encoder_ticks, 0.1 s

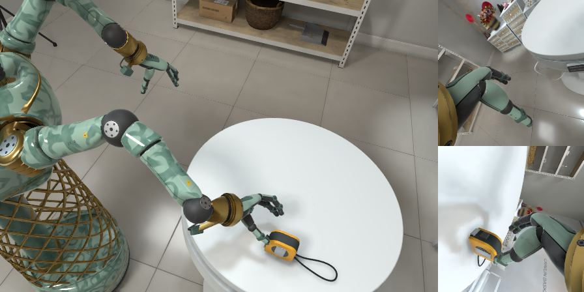R joints 119 19 -56 70 -63 54 12, 508 -505 195, 50 -63 -60, 78 62 0, 63, tips 13 2 105, 18 77 106, 3 77 105. L joints 143 4 55 95 105 56 -98, 427 -7 235, 0 0 -100, -100 0 0, 81, tips 13 10 103, 18 -89 104, 3 -89 105. Torso joints 542. Camera 219 -744 847, 33 57 -75, 90 -44 6
3399,2264,1412,2847,1335,2664,2182,63,13,2,105,18,77,106,3,77,105,3673,2089,2672,3132,3247,2682,933,81,13,10,103,18,-89,104,3,-89,105,542

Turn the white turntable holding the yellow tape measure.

3373,2292,1420,2802,1333,2663,2190,53,13,6,105,18,75,106,3,75,105,3673,2088,2672,3131,3247,2682,933,81,13,10,103,18,-89,104,3,-89,105,542
